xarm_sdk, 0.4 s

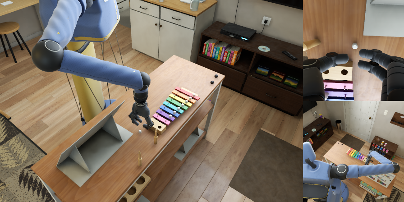R 485 -596 62, 0 -1 -100, -89 45 0, 22, tips 0 -23 159, 15 22 160, -15 22 160. Base. Camera 700 -1465 1131, -13 71 -70, 98 18 1
arm.set_servo_cartesian([485.2, -596.0, 61.6, -179.8, -0.4, -117.0])
arm.set_gripper_position(122)
arm.move_thumb(0.0, -22.8, 158.5)
arm.move_index(15.2, 21.6, 160.4)
arm.move_middle(-15.2, 21.5, 160.4)
base.move(0.0, 0.0, 0.0)

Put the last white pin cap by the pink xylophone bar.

arm.set_servo_cartesian([476.7, -603.9, 48.9, -179.8, -0.5, -117.0])
arm.set_gripper_position(123)
arm.move_thumb(0.0, -22.9, 158.5)
arm.move_index(15.2, 21.7, 160.3)
arm.move_middle(-15.2, 21.6, 160.3)
base.move(-0.1, 0.0, 0.0)
